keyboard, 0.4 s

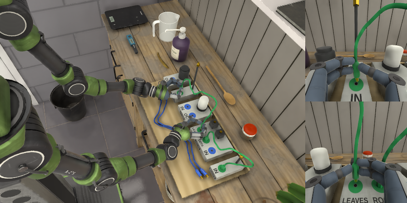R 259 988 578, 94 3 35, 35 -7 -93, 9, tips 0 -15 129, 12 10 131, -12 11 131. L 172 989 810, 94 3 35, 34 9 -93, 7, tips 0 12 129, 12 -12 131, -12 -12 131. Base. Camera 1099, 1 81 58, 100 -2 0

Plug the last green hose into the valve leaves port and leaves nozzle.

R> x9 L> r1 s1 x7
